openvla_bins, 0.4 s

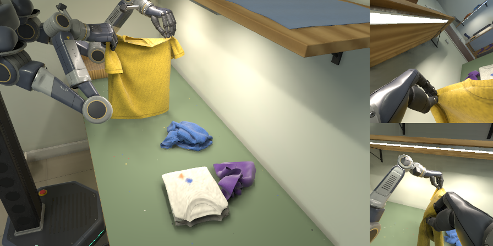R -297 -317 1160, 9 29 95, 90 -43 4, 0, tips 14 40 125, 22 50 126, 4 49 127, -13 47 122, -27 49 109. L -68 -366 1220, 42 88 20, -68 16 72, 0, tips 16 -33 124, 21 -47 124, 6 -46 125, -12 -48 122, -27 -49 109. Base. Camera 1563, 1 -83 -56

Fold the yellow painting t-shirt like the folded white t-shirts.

129 132 125 128 128 128 0 128 128 128 128 128 128 128 128 128 128 128 128 128 128 128 129 132 125 128 128 128 0 128 128 128 128 128 128 128 128 128 128 128 128 128 128 128 128 128 128
